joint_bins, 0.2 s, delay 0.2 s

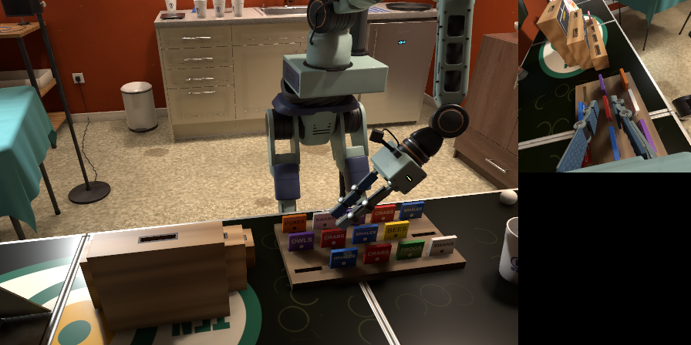R joints -21 59 -16 99 135 -44 142, 513 -121 102, -2 -70 -71, -100 2 0, 30. Torso joints 373. Base. Camera 1135 -416 596, -85 15 -50, 18 98 -2

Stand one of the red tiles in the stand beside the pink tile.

128 138 125 123 129 134 130 55 128 128 128 128
